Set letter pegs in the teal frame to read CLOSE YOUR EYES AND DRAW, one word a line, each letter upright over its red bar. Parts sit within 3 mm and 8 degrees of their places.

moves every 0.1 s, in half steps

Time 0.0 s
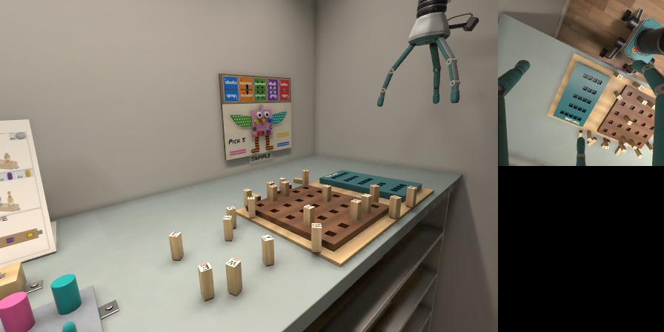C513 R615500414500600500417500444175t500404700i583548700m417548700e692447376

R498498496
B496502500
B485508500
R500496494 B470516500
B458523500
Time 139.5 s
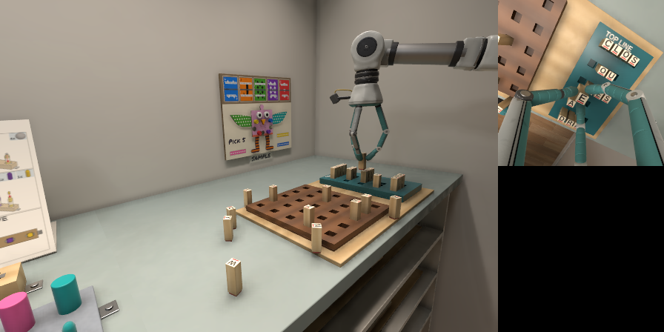C513 R581537421500600500578500562014t500488699i513507699m487506699e659478382

hold
R500504496502498500500
R500520496506498500500i495498498m505498499
R500534496506496498500
R500544498
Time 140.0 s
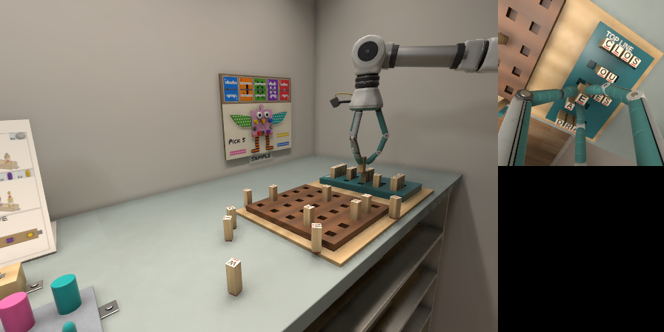C513 R581541421501600503577498563014t500488699i512507699m487507700e660479381

R498542498
R500536498502500500500
R500528496
R500522496
R500520496t500501500m506499498
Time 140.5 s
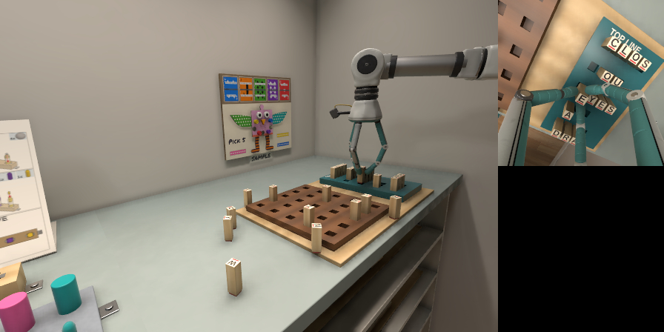C513 R581548422501600503577497564014t500488699i512507699m487507700e660482381

R500524498
R500522498
Rm505499499
hold
Ri495500499
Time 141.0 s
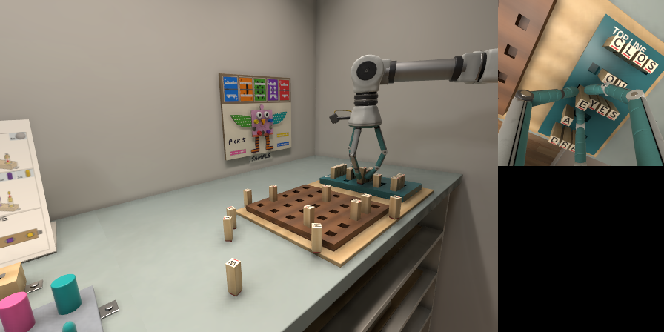C513 R581552422501600504577497564013t500489699i512506698m487506699e660483381

Rm506499498
hold
Ri497500500m505499499
Ri499500500m501500500
Rt500499500i500500499m499500500
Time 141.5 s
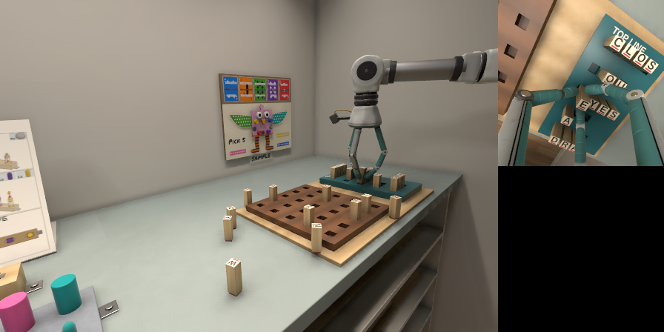C513 R581552422501600504577497564014t500489699i513506699m487506700e660483381

Rt500498500i501501500m499501500
Rt500497500i502501500m498501500
Rt500497500i502502500m498502500
Ri502501500
Rt500497500i500501500
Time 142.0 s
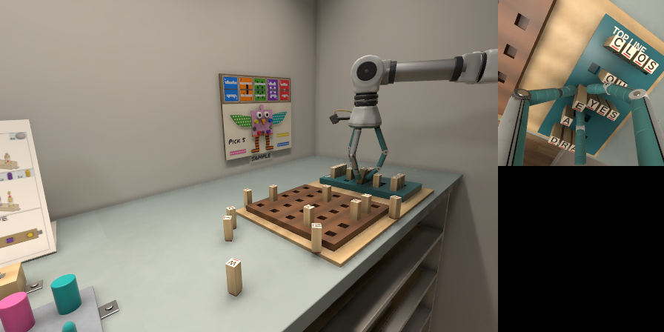C513 R581552422501600504577497564021t500485699i515508699m484508700e660483381

Rt500497501i500501501m500501500
hold
Ri501501501
R500492496
R500486496
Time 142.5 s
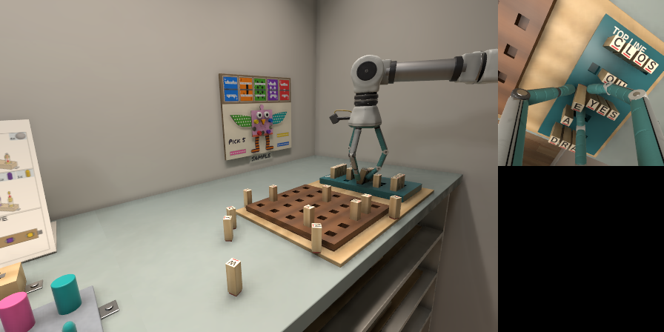C513 R581552422501600504577497564023t500482700i516509700m484509700e660483381

R500478496
R498474496
R498480498
hold
R500494498
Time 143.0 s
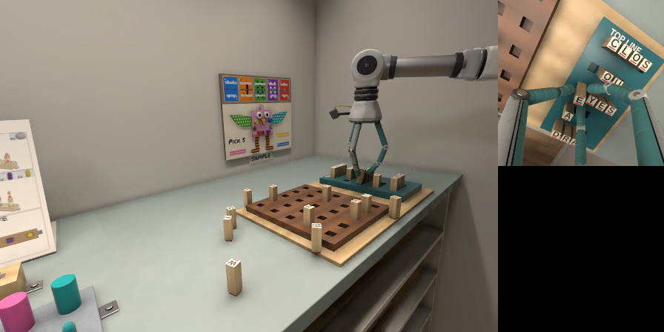C513 R581548422501600504577497564023t500482700i516509700m484509700e660482381

hold
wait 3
R498496496
hold
hold
Rt500505500i495497500m505498500
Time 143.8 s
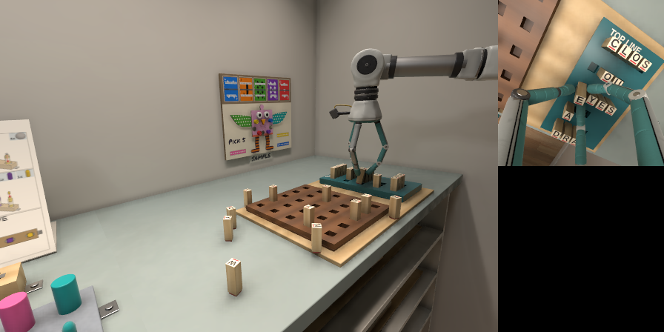C513 R580548422501600504577497564023t500482700i516509700m484509700e660482381

R500496496
Rm505498500
Rt500503499i495497498m505497498
Rt500503498
R500494498
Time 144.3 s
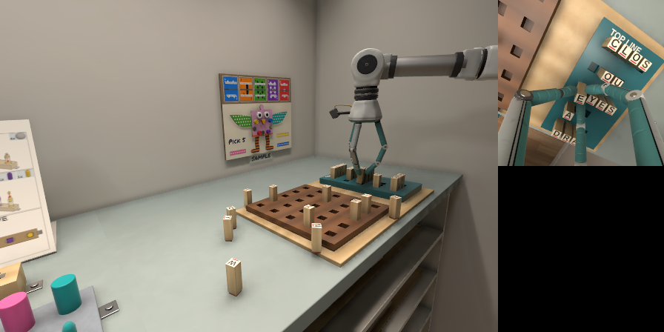C513 R580548421501600504577497564015t500487699i513506700m487507700e660482381

R500484498i495499498
R500470498
R500456496m505498498
R500446496t500501500
R498448496
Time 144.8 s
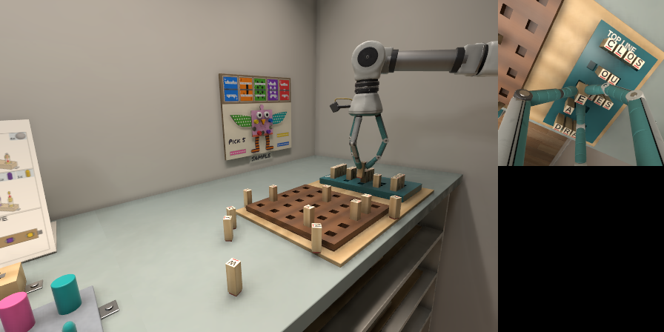C513 R581544421501600504577497564015t500487698i512506699m487507699e660480381

R500456496
R498470498
hold
hold
R500496496
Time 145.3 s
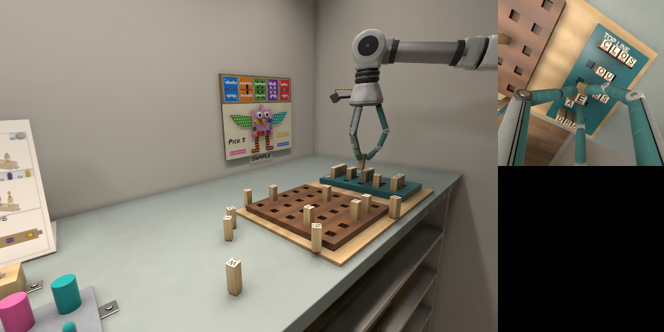C513 R580537422501600504577497564015t500487699i512506699m487507699e659479382

Rm506499498
hold
R498498498498502498500
R496498500493506492500
R494500502489510489500e465492513
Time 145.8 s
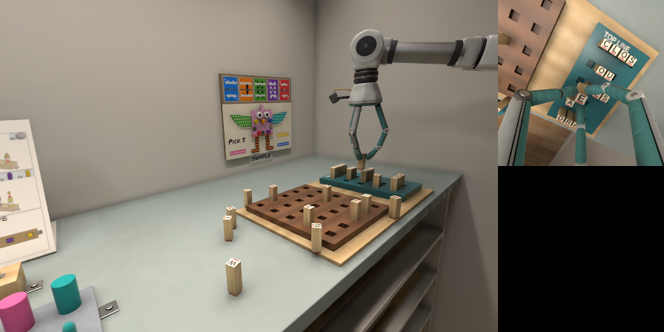C513 R580537421503600502578497563015t500487699i513506699m487507699e658478382

R492506503487512487500
R494520502489510489500
R498540500
R500550498
R500546498
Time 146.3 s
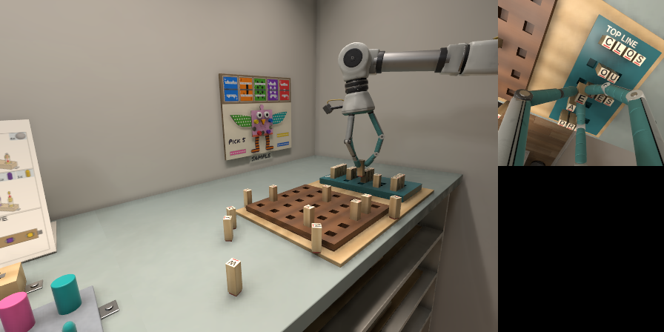C513 R580543422509599495581496559015t500487699i513506699m487507699e652479384

R500534498
R500524498502500500500
R500522496
R500524496
R500522496
